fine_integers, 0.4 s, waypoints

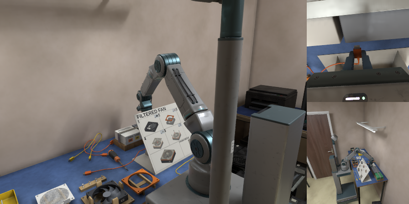R 564 -141 84, -21 0 -98, -1 -100 0, 19. Base. Camera -327 590 612, 73 -62 -28, -66 -75 -3
56395,-14132,8438,-31208,217,3282,1866,0,0,0

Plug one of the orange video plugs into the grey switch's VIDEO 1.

57152,-14247,6701,-31209,217,3283,0,-1,0,-4
